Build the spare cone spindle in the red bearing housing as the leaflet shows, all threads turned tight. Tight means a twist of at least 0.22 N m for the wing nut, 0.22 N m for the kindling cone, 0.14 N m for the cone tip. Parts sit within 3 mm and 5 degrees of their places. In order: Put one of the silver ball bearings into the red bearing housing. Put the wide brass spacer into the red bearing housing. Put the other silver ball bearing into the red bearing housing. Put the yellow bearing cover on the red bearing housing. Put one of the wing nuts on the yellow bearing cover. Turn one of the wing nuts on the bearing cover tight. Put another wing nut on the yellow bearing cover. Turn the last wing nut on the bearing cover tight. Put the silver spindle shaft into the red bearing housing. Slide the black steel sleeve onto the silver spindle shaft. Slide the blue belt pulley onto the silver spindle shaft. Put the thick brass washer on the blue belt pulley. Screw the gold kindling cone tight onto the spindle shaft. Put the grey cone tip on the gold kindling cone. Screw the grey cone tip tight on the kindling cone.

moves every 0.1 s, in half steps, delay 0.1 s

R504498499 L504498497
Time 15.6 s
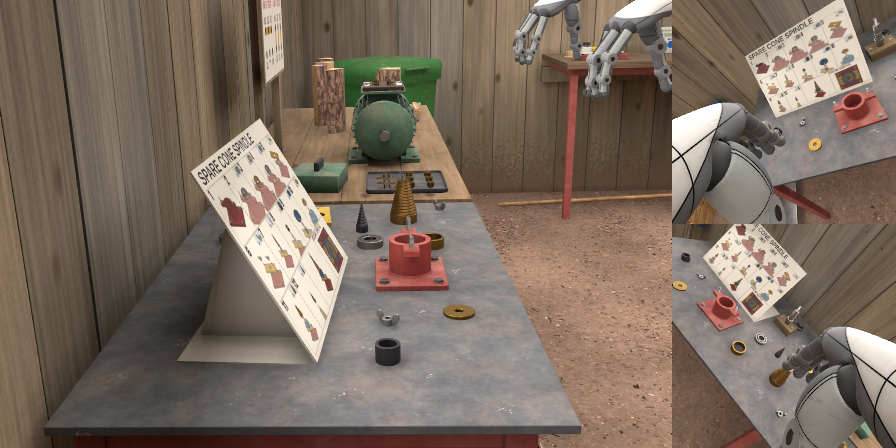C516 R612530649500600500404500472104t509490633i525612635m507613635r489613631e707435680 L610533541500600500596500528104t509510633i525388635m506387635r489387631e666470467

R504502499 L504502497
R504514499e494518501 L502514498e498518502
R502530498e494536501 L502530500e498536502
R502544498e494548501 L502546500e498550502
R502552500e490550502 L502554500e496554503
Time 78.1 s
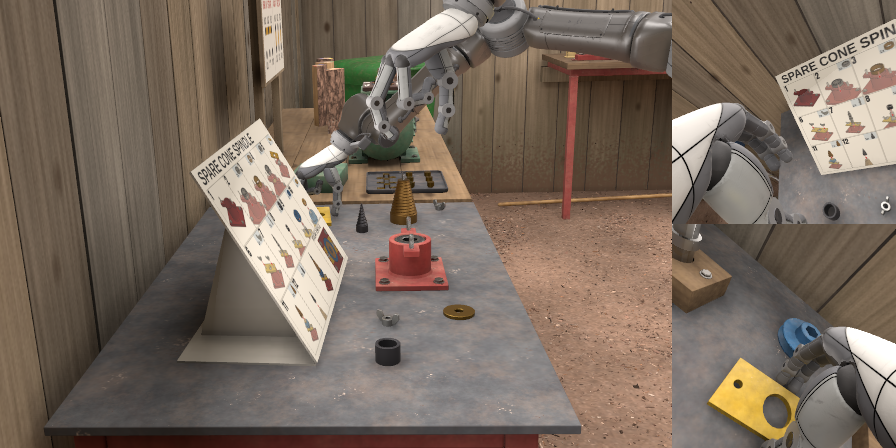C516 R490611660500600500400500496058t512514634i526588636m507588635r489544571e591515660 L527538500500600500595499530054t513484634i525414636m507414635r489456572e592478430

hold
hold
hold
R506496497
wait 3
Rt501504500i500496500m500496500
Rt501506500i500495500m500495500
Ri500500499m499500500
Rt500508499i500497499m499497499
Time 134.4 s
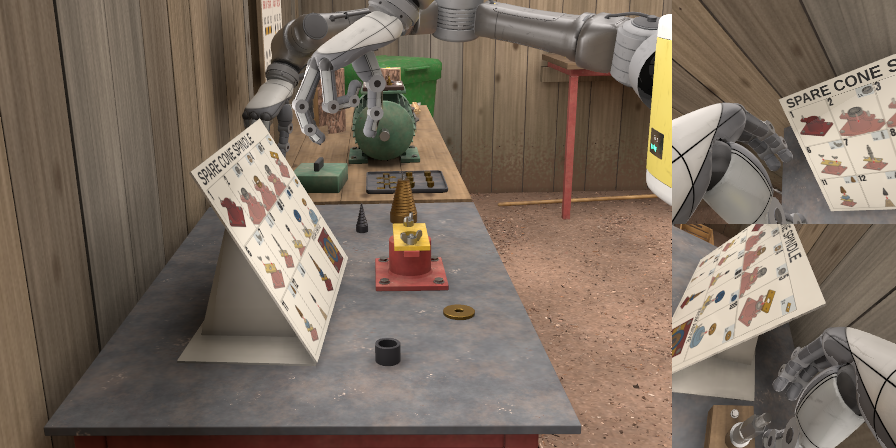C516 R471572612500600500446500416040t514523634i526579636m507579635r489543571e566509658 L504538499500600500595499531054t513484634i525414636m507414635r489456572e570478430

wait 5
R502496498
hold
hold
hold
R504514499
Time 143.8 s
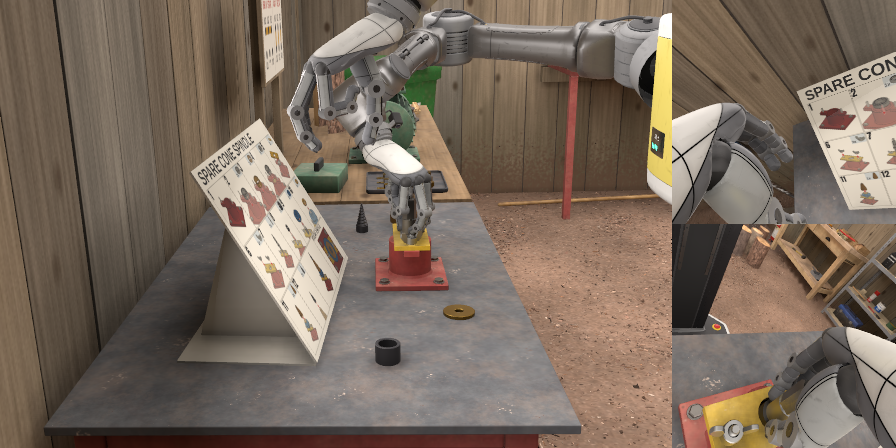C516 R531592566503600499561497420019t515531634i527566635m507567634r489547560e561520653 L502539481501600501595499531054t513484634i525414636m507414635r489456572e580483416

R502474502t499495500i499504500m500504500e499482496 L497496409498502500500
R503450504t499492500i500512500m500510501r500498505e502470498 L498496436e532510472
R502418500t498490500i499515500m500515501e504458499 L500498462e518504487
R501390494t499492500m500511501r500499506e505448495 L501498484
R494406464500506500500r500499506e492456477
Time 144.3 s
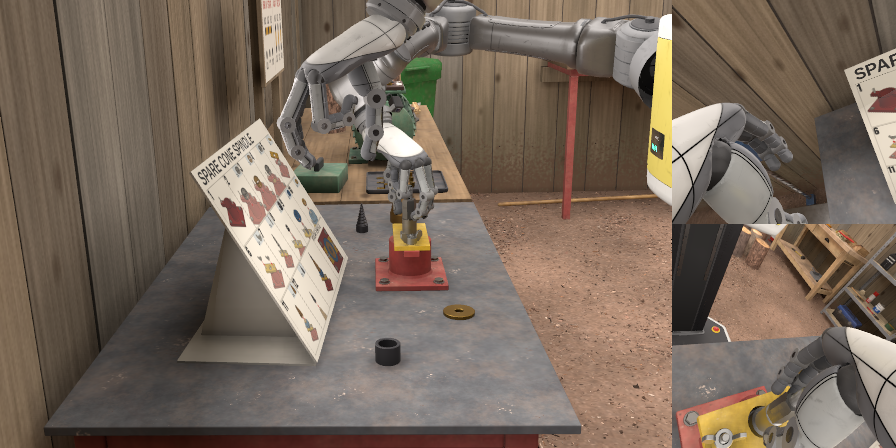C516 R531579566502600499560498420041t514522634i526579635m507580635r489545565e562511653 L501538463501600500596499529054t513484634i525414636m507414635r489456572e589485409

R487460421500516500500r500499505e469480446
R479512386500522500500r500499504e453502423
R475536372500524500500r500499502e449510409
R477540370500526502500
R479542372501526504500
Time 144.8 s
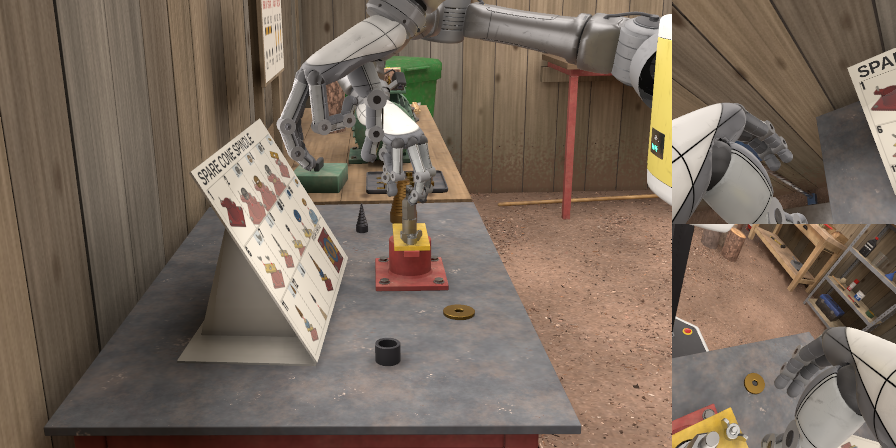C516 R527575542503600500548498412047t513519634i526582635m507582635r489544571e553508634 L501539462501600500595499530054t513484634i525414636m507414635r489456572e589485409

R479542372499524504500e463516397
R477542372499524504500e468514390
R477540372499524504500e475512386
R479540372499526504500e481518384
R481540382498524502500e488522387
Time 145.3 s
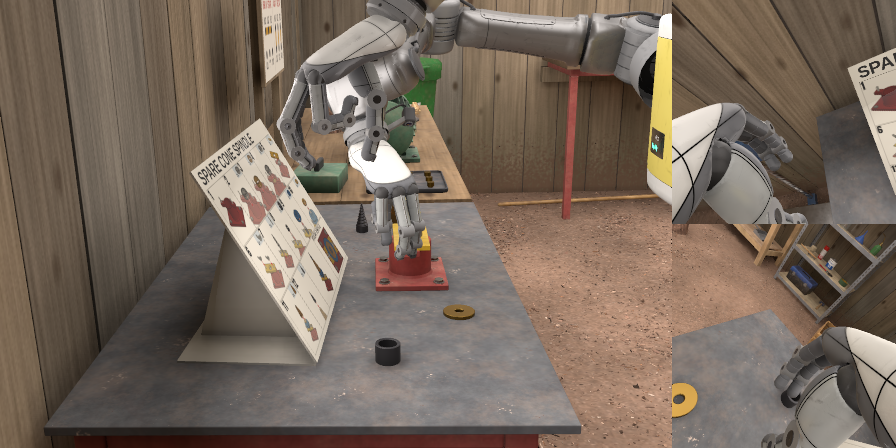C516 R521584513501600500530500405047t513519634i526582635m507582635r489543571e546510612 L501538462500600500595500530054t513484634i525414636m507414635r489456572e589485409

R481538394498522502500e495522393
R484536417499516504500
R491536445499512504500
R495526470
R500514490
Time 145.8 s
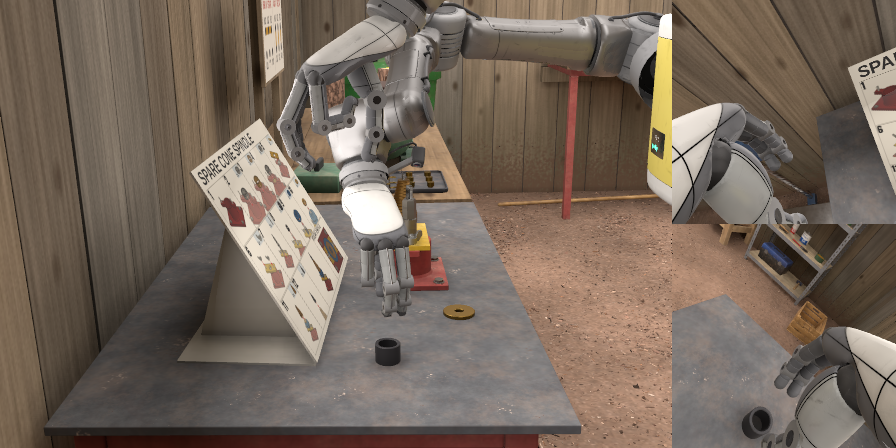C516 R517594489501600501514501401047t513519634i526582635m507582635r489543571e545515589 L501539462500600500595500530054t513484634i525414636m507414635r489456572e588485409

R502504500
hold
hold
hold
hold
R503498504 L501498506
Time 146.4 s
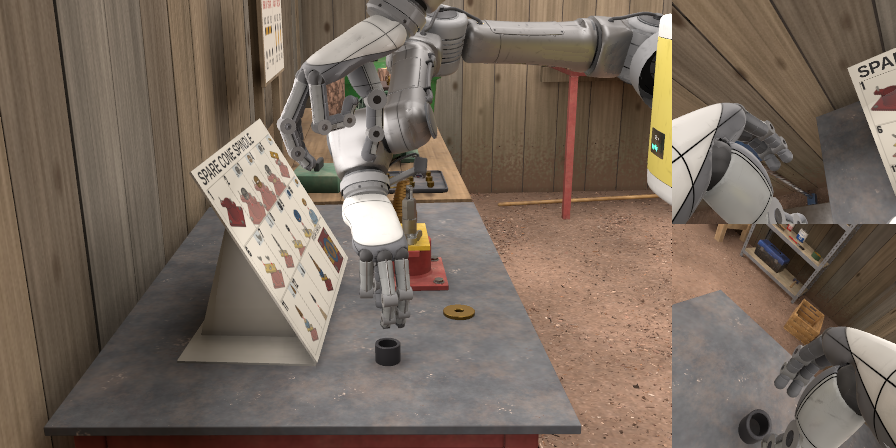C516 R516596487500600500513500401047t513519634i526582635m507582635r489543571e545516587 L501538462500600500595500530054t513484634i525414636m507414635r489456572e588485409

hold
hold
hold
R502516502
R500532502
R501548504
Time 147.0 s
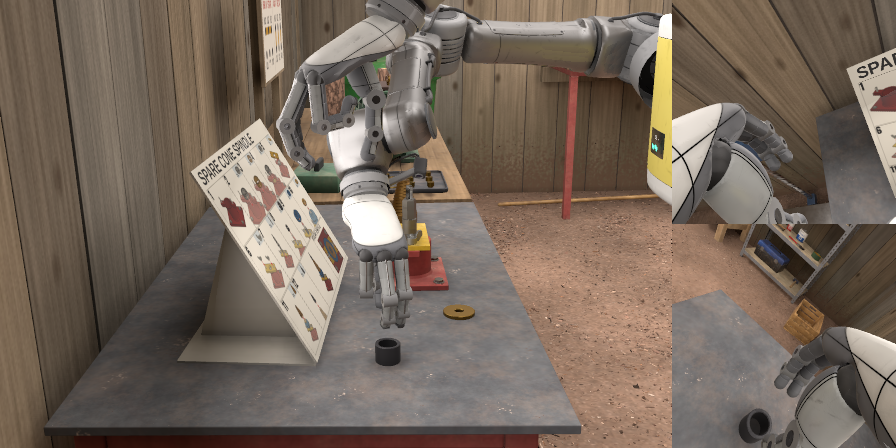C516 R516597487500600500513500401047t513519634i526582635m507582635r489543571e545517587 L501538463500600500595500530054t513484634i525414636m507414635r489456572e588485409

R503550504e500534490
R503544504
R502528502
R502514502
hold
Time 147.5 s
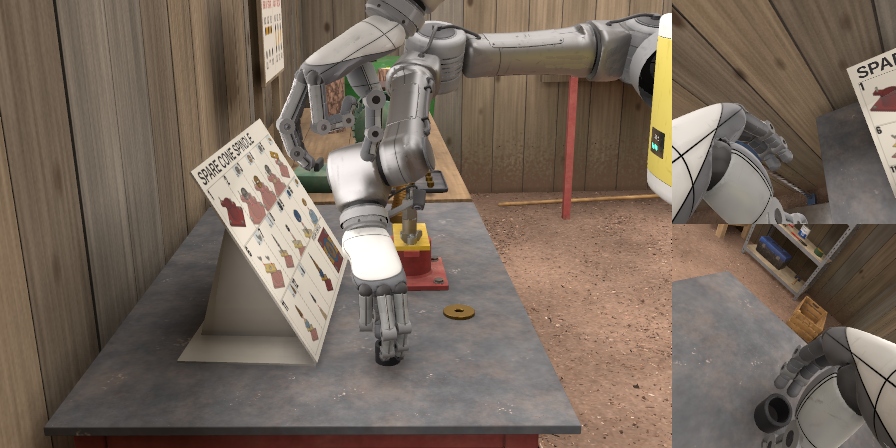C516 R516608487500600500513500401047t513519634i526582635m507582635r489543571e545524586 L501539463500600500595500530054t513484634i525414636m507414635r489456572e588485409

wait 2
Rt501503500i500497500m500497500
Rt501505500i500496500m500496500
Rm500496500
Rt501504500i500496500m500496500
Rt501503500m500496500
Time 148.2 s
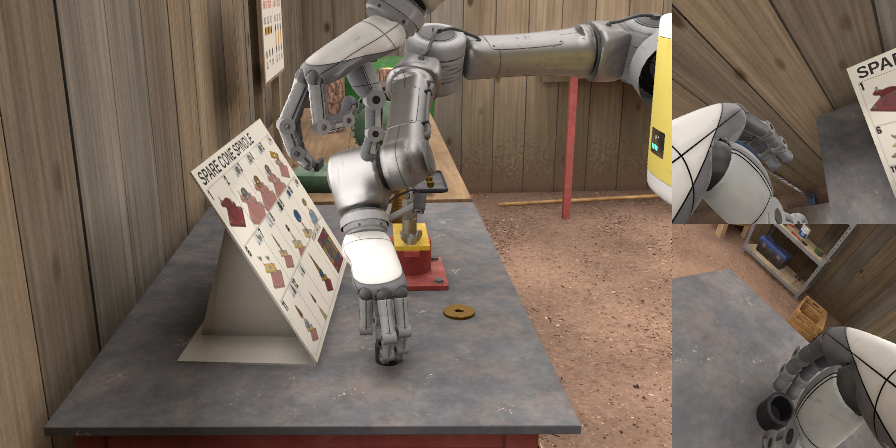C516 R516609488500600500513500401039t514523634i526578635m507579635r489543571e545525586 L501539463500600500595500530054t513484634i525414636m507414635r489456572e588485409

Rt501503500i500497500m500496500
Rt501503500i500497500m500496500
Rt501503500i500497500m500496500
Rt501503500i500497500m500496500
Rt500499500i500497500m500501500
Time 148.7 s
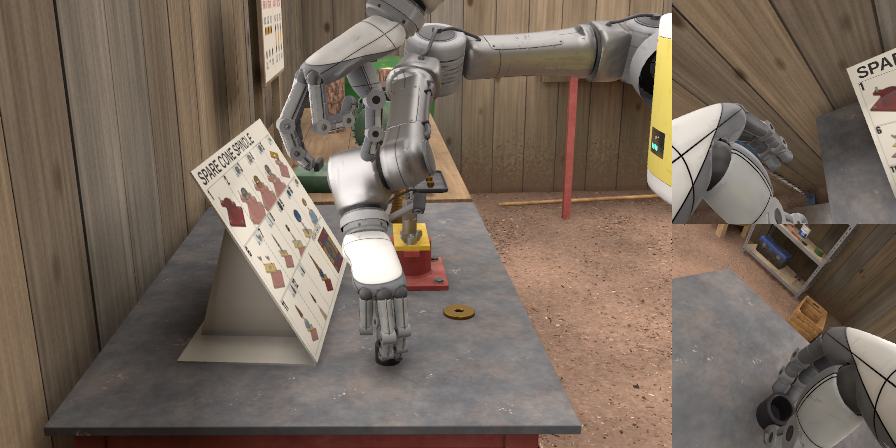C516 R516609488500600500513500401030t515527634i526574635m507573635r489543571e545525586 L501539463500600500595500530054t513484634i525414636m507414635r489456572e588485409

Rt500503499i500499500m500499499
Rt501512497i499496499m500495498r500500498
Rt502519495i499493498m500491497r500500497
Rt501514497i499494499m500493498r500500497
R502494502t501514497r500500497
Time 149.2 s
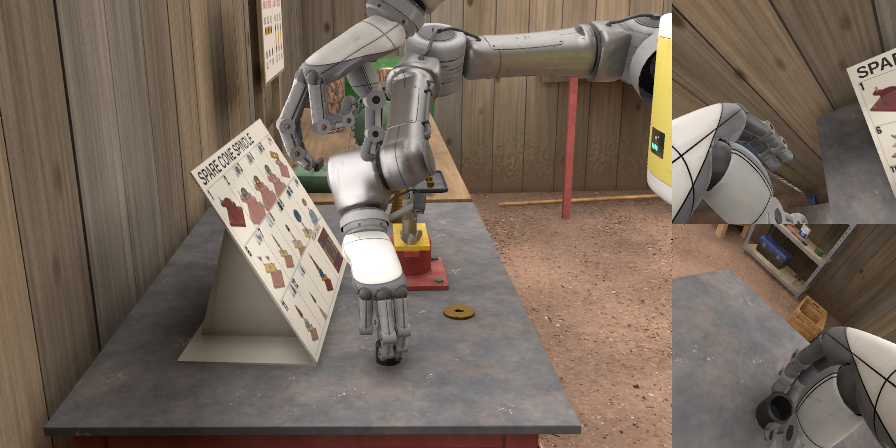C516 R516609488500600500513500401027t515529633i526573635m507572635r489543569e545525586 L501539463500600500595500530054t513484634i525414636m507414635r489456572e588485409

R502488502t501514497i499493498r500500497
R505472507t501514497m499493498r500500497
R507450519500498500500t501514497i499492498r500500497
R512434549500492500500t501515496r500501497e498462551
R518430586500484500500t501516495i499492498m500492497r500501497e500462587
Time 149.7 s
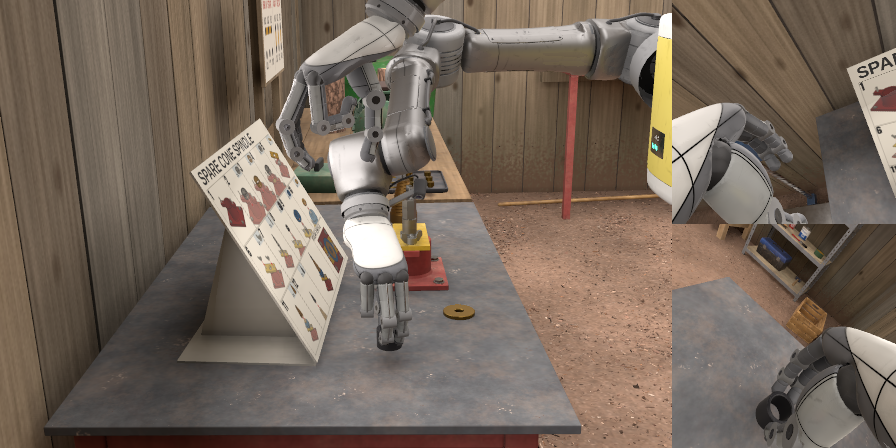C516 R517602490500600500514500401027t515529634i526573635m506571635r489543565e545521588 L501539463501600500595500530054t513484634i525414636m507414635r489456572e588485409

R523434616500478500500t501518495i499490498m500491497r500501497e504468609
R527434625500476500500t501519494i498490497r500501498e511474618
R527436625500476498500t501519494e516480611
R528436623502476498500t501519495r500502499e524484610
R527438625502476498500t501519495e529486603
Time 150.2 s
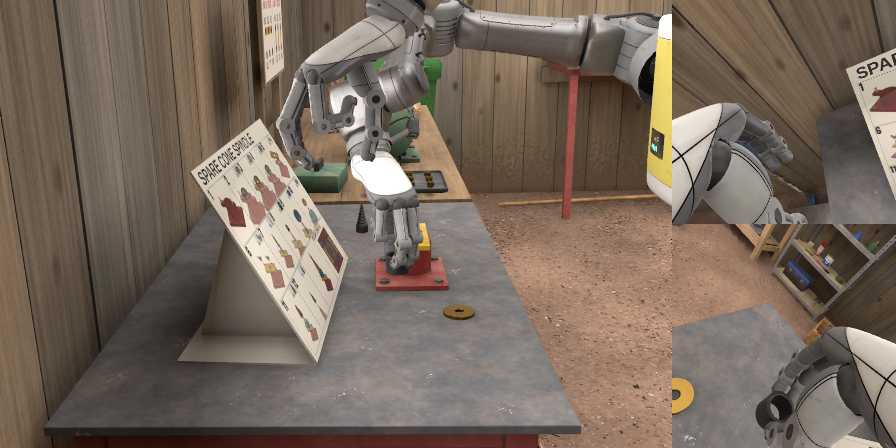C516 R523584521499600499534500406026t515530634i525573635m506571635r489545561e548510621 L501538463500600500596500530054t513484634i525414636m507414635r489456572e588485409

R527438625502476498500t501518495e534484598
R527436625502476498500t501519494e540484593
R527436625502474498500t500519494e542484586
R526442619502476498500t500519495e543486576
R524446608502480498500t500518495e541486564
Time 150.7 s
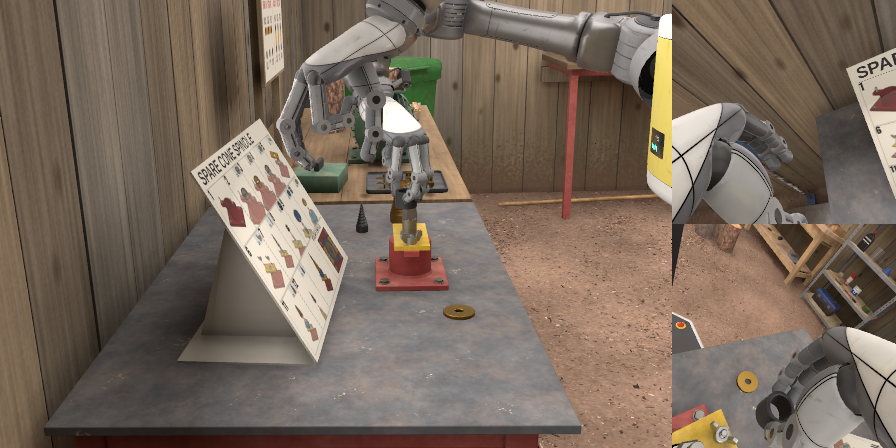C516 R528570549499600499551500414026t515530634i525573635m506571635r489547560e556506641 L501538463501600500596500530054t513484634i525414636m507414635r489456572e588485409

R520466588502484498500t500518495e532494547
R514492563502488498500t500519494e519504529
R508508537502492498500t500519495
Rt500519495
Rt500519495
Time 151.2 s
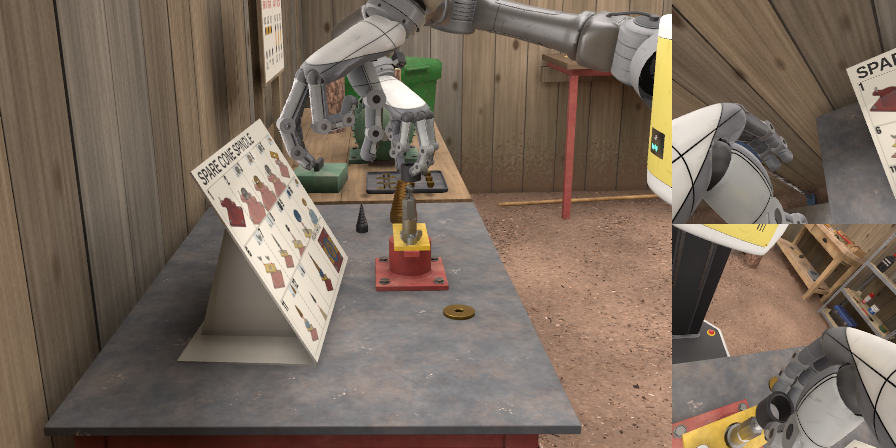C516 R532566566500600499560500420026t515530634i525573635m506571635r489547560e564504654 L501538463500600500595500530054t513484634i525414636m507414635r489456572e588485409

Rt500519494
R504498501t500519494
R502502502t499519494
R500506502t499518494
R500516500t499518494
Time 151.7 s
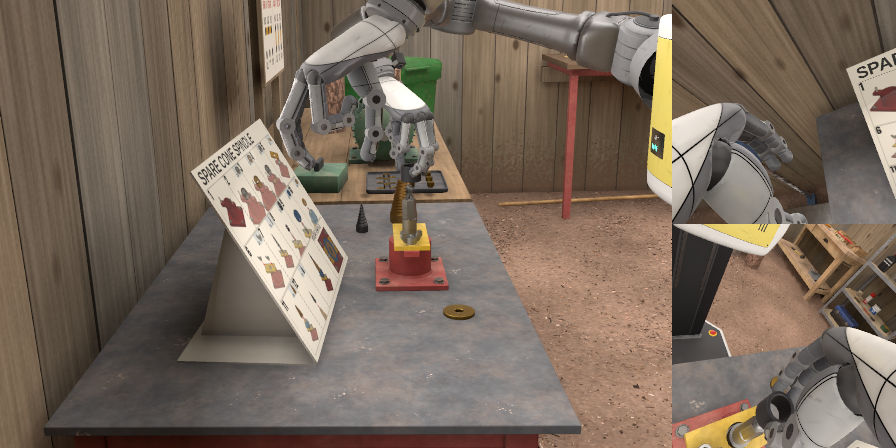C516 R531567566500600500560500420026t515530634i525573635m506571635r489547560e564505654 L501538463500600500596500530054t513484634i525414636m507414635r489456572e588485409

R500526502t499519495
R502532502t499519495
R502532502t499518495
R502526502t499519495
R502518502t499519495
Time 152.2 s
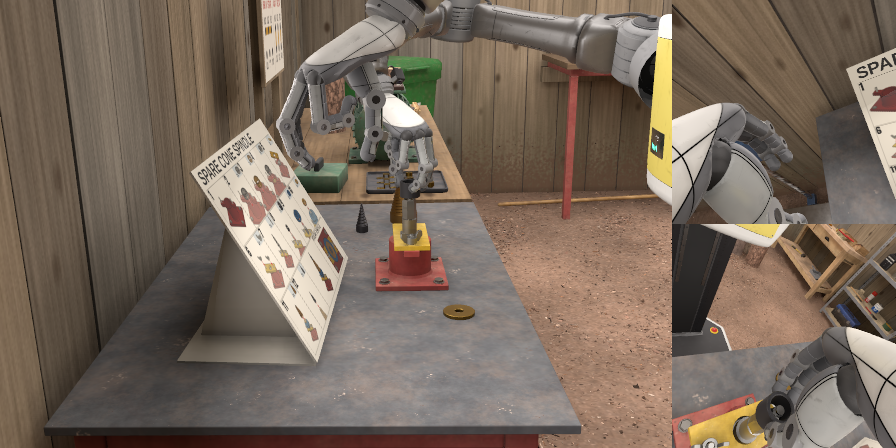C516 R531574566500600500560500420026t515530634i525573635m506571635r489547560e563509654 L501539463500600500595500530054t513484634i525414636m507414635r489456572e588485409

R502510500t499519495
Rt499519494
Rt498519494
Rt498519494
Rt498519495
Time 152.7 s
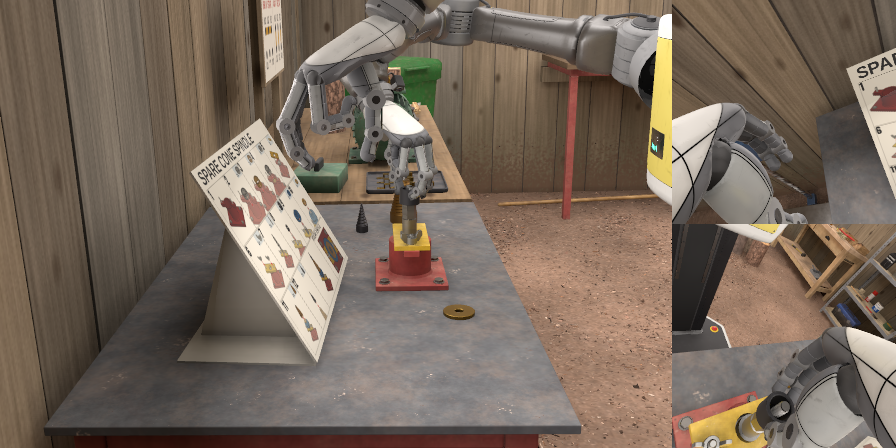C516 R531576566500600500560500420026t515530634i525573635m506571635r489547560e563510653 L501539463501600500595500530054t513484634i525414636m507414635r489456572e588485409

R503502504t498519495
R503508504t498519495e497500496
R502520502t498519494
R502534502t498519494
R502544502t498519494
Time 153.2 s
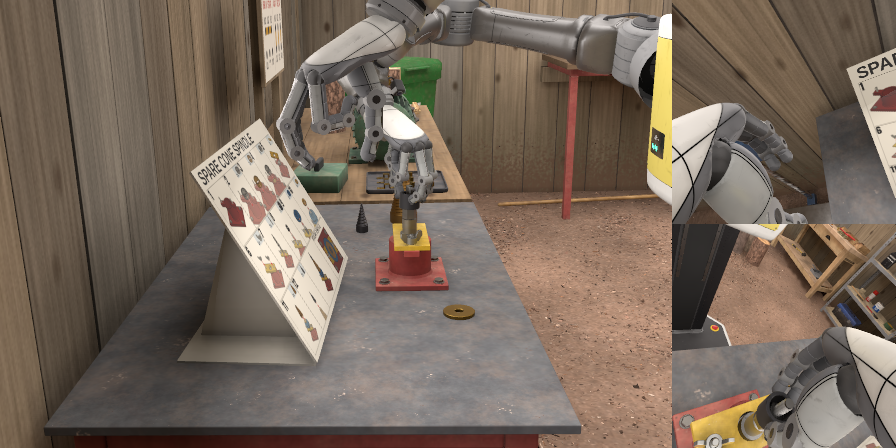C516 R531580566500600500560500420026t515530634i525573635m506571635r489547560e562511653 L501538463500600500595500530054t513484634i525414636m507414635r489456572e588485409

R502544502t498518494
R502536502t497519494
R504526501t497518494
R502514502t497518495i499490498
R502506502t497518495
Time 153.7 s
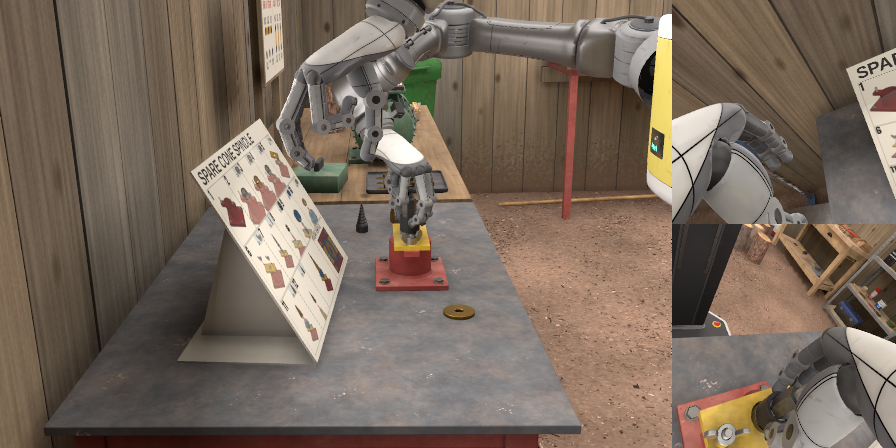C516 R531588566500600500560500420026t515529634i525573635m506571635r489547560e561516653 L501539463500600500596500530054t513484634i525414636m507414635r489456572e588485409

Rt497519495
Rt497519494
Rt497519494
Rt498510498i500495499m500496499
Rt500499500i500499500m500499500
Ri500501500m500501500
hold
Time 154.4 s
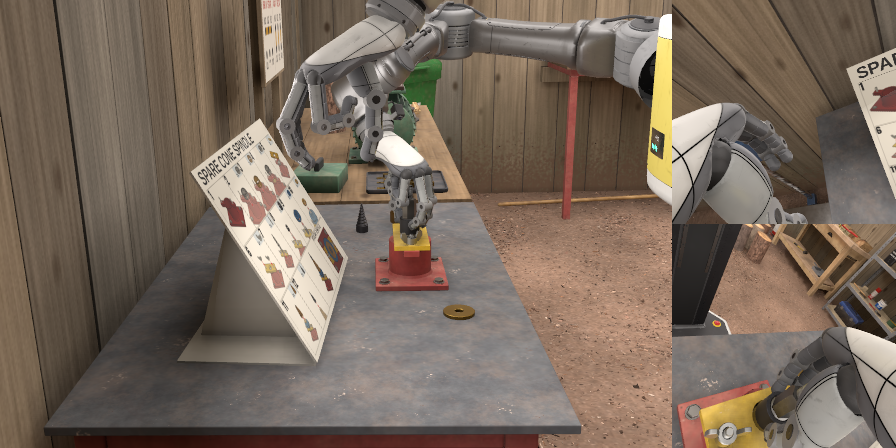C516 R531588566500600500560500420029t515527634i526573636m506572635r489547560e561517653 L501538463500600500595500530054t513484634i525414636m507414635r489456572e588485409

Rt500500499i500501500m500501500
Rt500499500i500501500m500501500
Rt499496500i500505500m500506500
Rt499492501i500508500m500511500r500498505
Rt498490500i500511500m500512500r500497507
Rt498489500i500511500m500511500r500497507
Rt498489500i500511500m500510500r500499506
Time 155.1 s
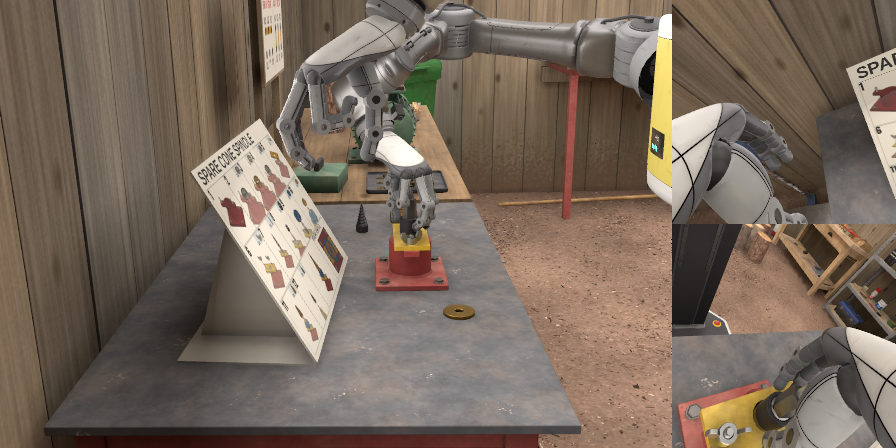C516 R531589566500600500560500420046t514520634i526582636m506583635r489545564e561517653 L501539463500600500595500530054t513484634i525414636m507414635r489456572e588485409

Rt498489500i500511500m501512500r500500504
Rt498489500i500511500m501517500
Rt498489500i500511500m501523500
Rt498489500i500511500m501529499r500500501
Rt498490500i500509500m501533498
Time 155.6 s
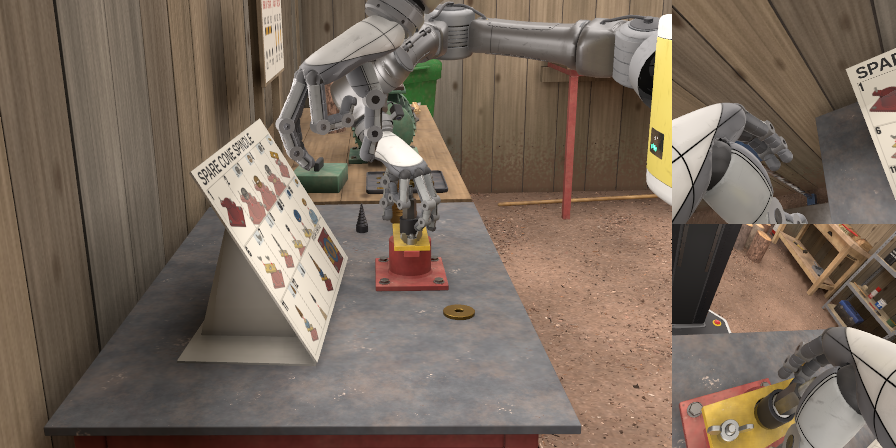C516 R530589567500600500560500420078t510501634i526601636m507590635r489544571e562517653 L501539463501600500596500530054t513484634i525414636m507414635r489456572e588485409

Rm500536496
Rm500539495
Rm501541494
Rm501543493
Rm501545491
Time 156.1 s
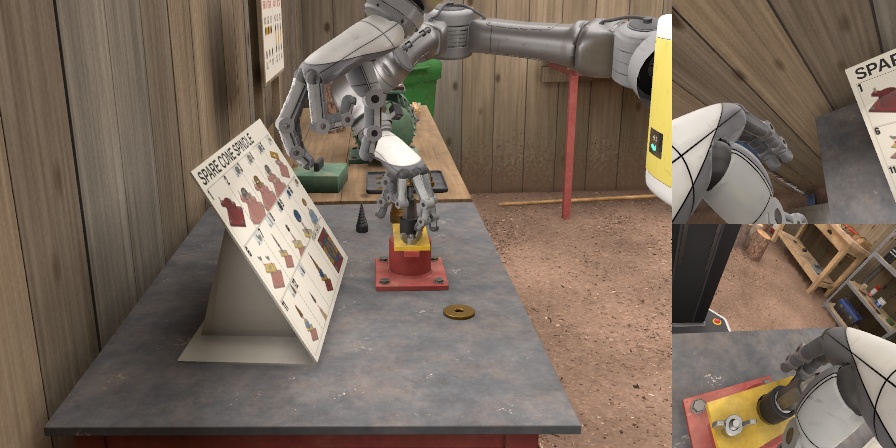C516 R530589568500600500559500420092t509493634i526609636m506594635r489544571e562516654 L501538464501600500596500530054t513484634i525414636m507414635r489456572e588485409

Rm501547490
hold
hold
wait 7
R514498484
hold
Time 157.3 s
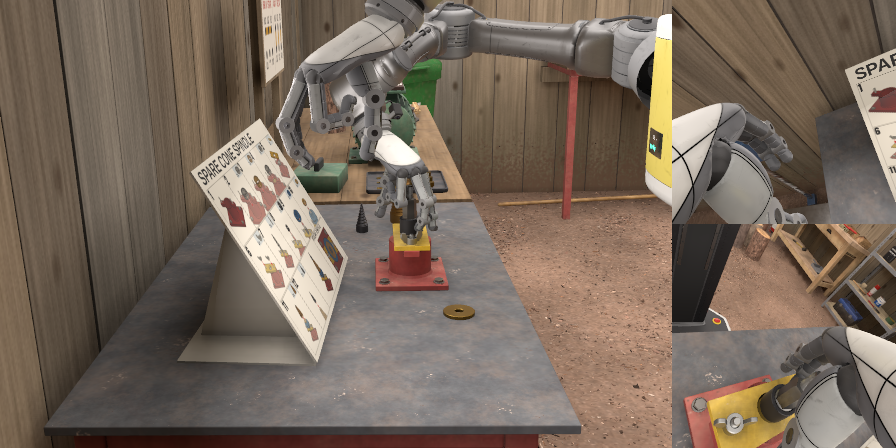C516 R530589568499600500559501419093t509493634i526609636m507596636r489544571e562516654 L501538464501600500596500530054t513484634i525414636m507414635r489456572e588485409

hold
hold
hold
hold
Rm502545489
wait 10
Rm501545490
hold
hold
R514496484
R514478484e494492491
R514450484m501545489e496476490
R514408484e503456493
R505380493m499496501e507446495
R487384518500512500500m499475508e520448509
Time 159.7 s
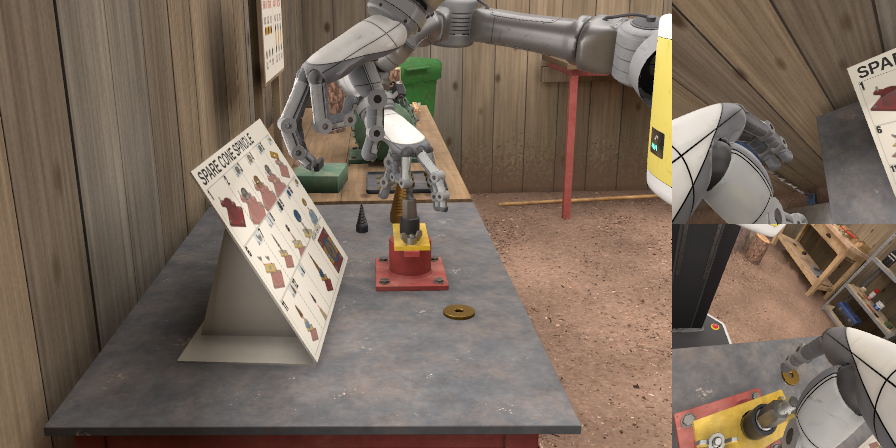C516 R532576566499600500560501420104t509493634i526609636m508639626r489544571e563511653 L502538462500600500595500530054t513484634i525414636m507414635r489456572e589485409

R462418553500536498500m499473508e533460529
R442456580500556498500m500483504
R434482592500566500500m500493501
R432494594500570500500 L504498501
R430498594500570500500m500499500e545494541
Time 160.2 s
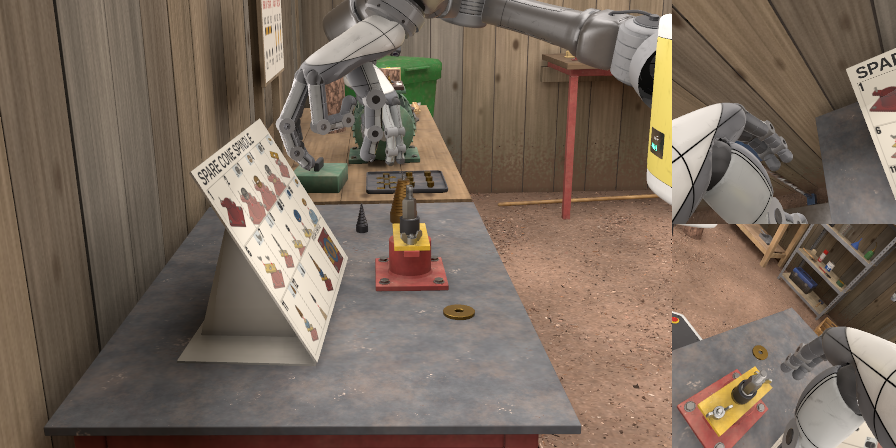C516 R517561584501600500518500402099t509493634i526609636m507609635r489544571e575501665 L501538463500600500596500530054t513484634i525414636m507414635r489456572e588485409

R431498596500570502500e542488534
R431498596500572502500e537486526
R431500596500572502500
R428500595500570502500
R428500595502570502500
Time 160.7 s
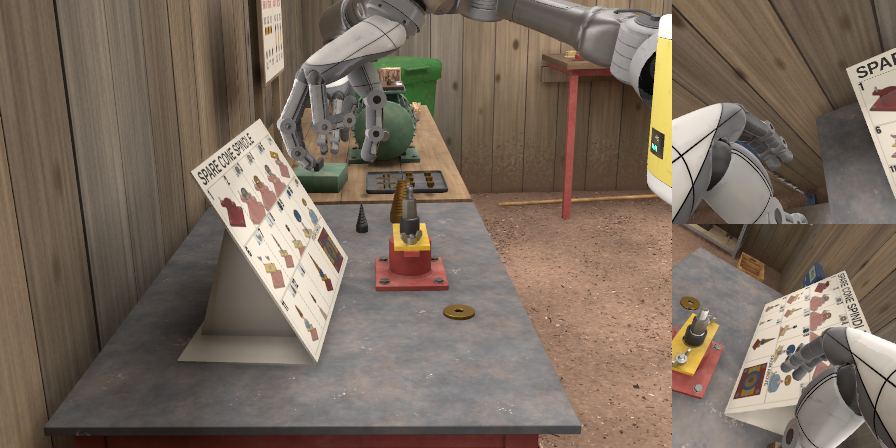C516 R501562606501600499463500407099t509493634i526609636m507609635r489544571e583499671 L501538463500600500595500530054t513484634i525414636m507414635r489456572e588485409

R430498593502570502500
R430498593503572504500e501484496
R430498594503572504500e494484491
R430498594502572502500e485488484
R430500594502570502500e476492478
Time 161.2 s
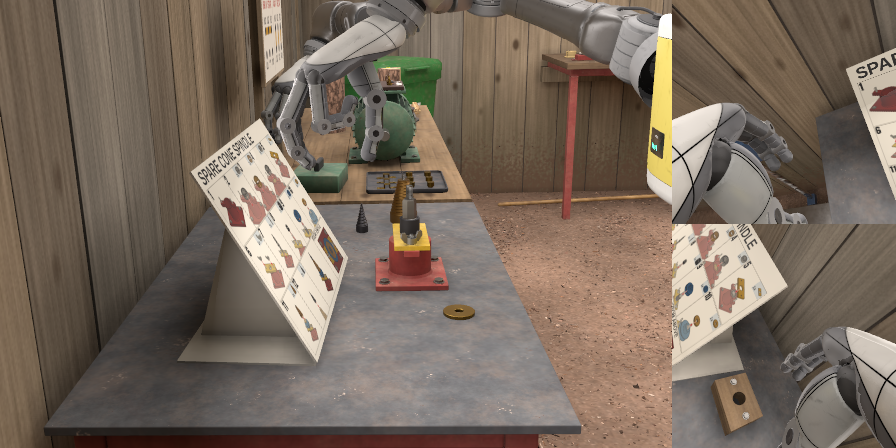C516 R482561629501600499415501447099t509493634i526609636m507609635r489544571e585496672 L501538463500600500595500530054t513484634i525414636m507414635r489456572e588485409

R428500593502570502500
R428498593502570502500
R432506590503570504500
R435522586505566503500
R450558565504550501500
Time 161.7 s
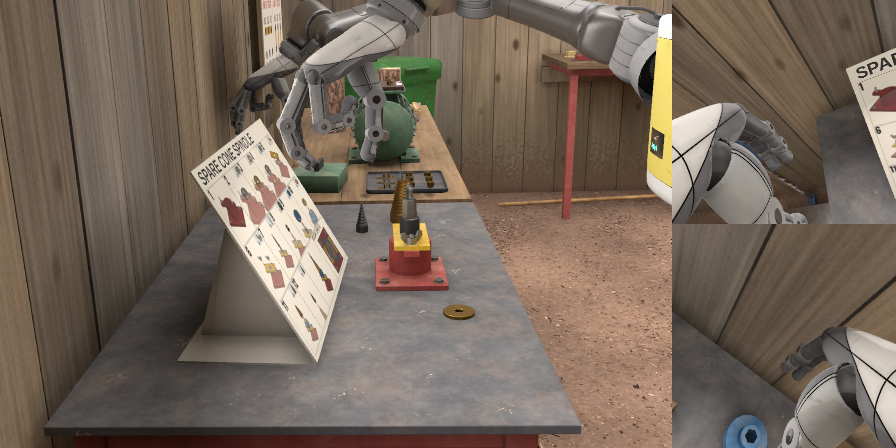C516 R463563655501600499401501511099t509493634i526609636m507609635r489544571e575497663 L501538463500600500595500530054t513484634i525414636m507414635r489456572e588485409

R473600533502526502500e455554475
R493624509e469556487
R502620500
R503600495
R504574497
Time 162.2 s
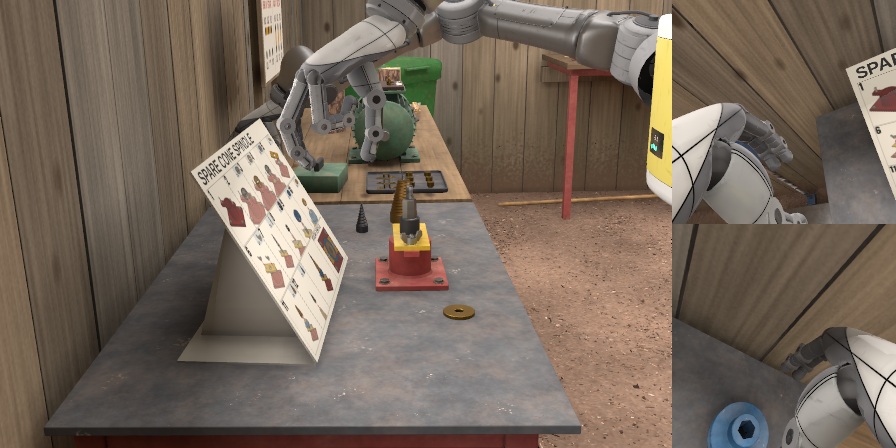C516 R459590660501600500402501522099t509493634i526609636m507609635r489544571e568510660 L501538463500600500595500530054t513484634i525414636m507414635r489456572e588485409

R504544497
hold
hold
hold
hold
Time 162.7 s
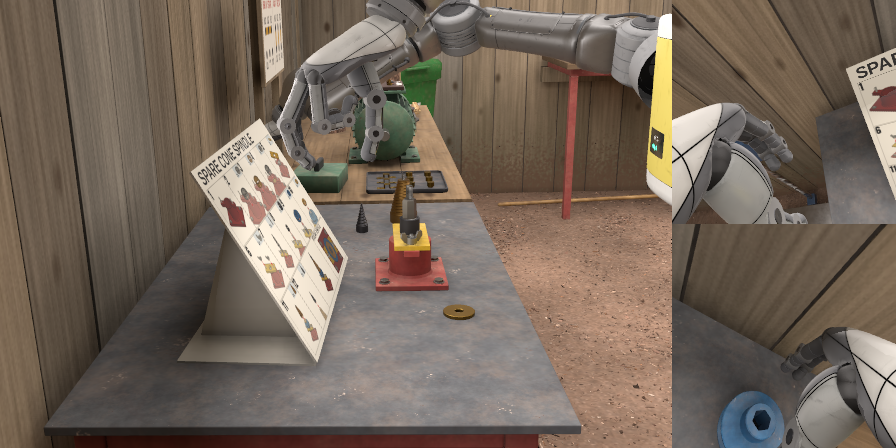C516 R459596660500600500402500522099t509493634i526609636m507609635r489544571e568513660 L501538463500600500595500530054t513484634i525414636m507414635r489456572e588485409

hold
hold
R502498498
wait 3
R504518499
R504538499
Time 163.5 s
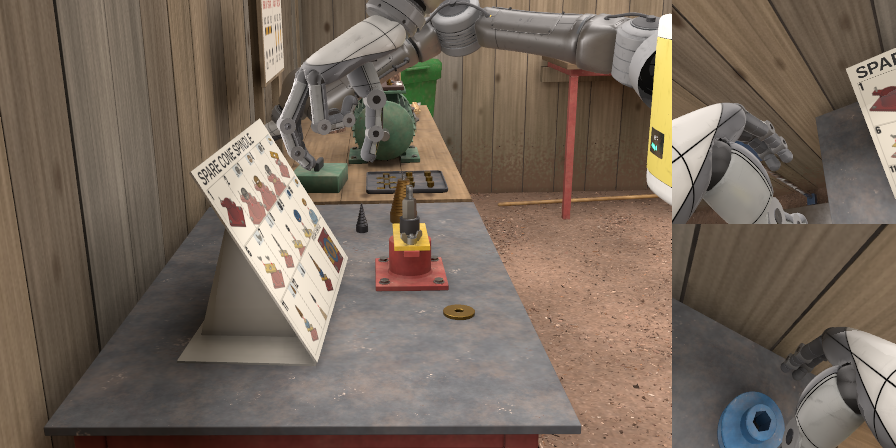C516 R459596659500600500402500522099t509493634i526609636m507609635r489544571e567513660 L501539463500600500595500530054t513484634i525414636m507414635r489456572e588485409

R504556499e484534486
R504558497
R504550497
R504536499
R502516500
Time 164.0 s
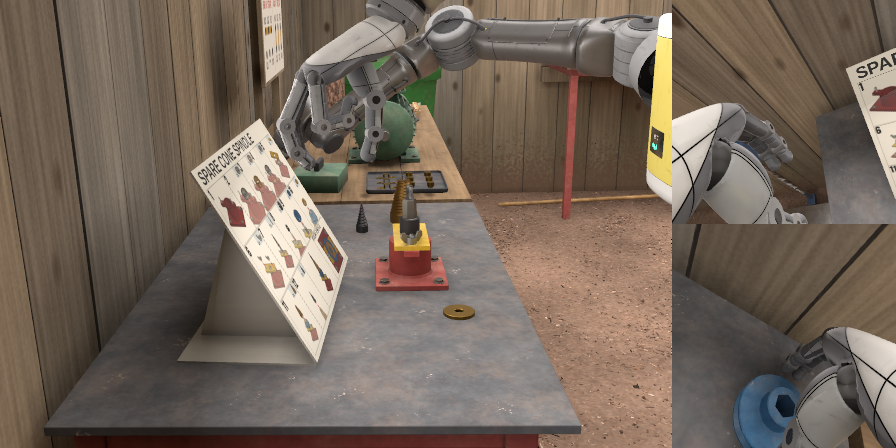C516 R459610659500600500402500522099t509493634i526609636m507609635r489544571e565522659 L501539463501600500595500530054t513484634i525414636m507414635r489456572e588485409

hold
R504498499
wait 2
Ri500499500m500498500
Rt501504500i500496500m500495500
hold
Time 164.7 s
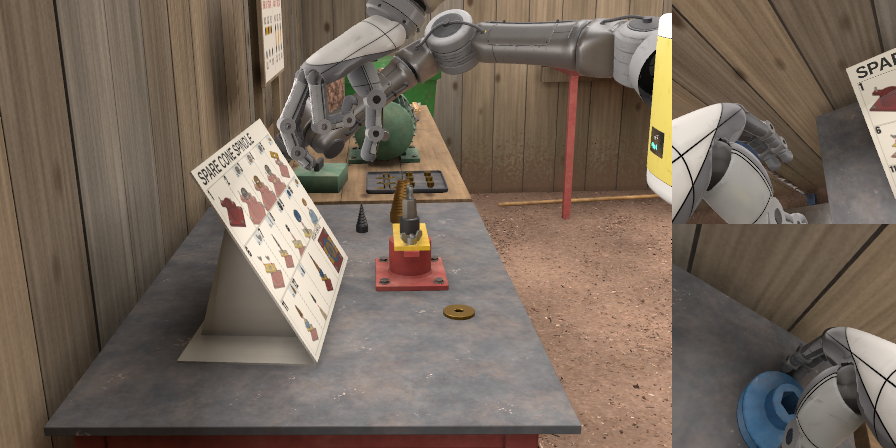C516 R459611659500600500402500522099t509493634i526608636m507608635r489544571e565522659 L501538463500600500595500530054t513484634i525414636m507414635r489456572e588485409

Ri500497500m500495500
Rt500503500i500497500m500495500
Rt501503500i500497500m500495500
Rt501503500i500497500m500495500
Rt501503500i500497500m500495500
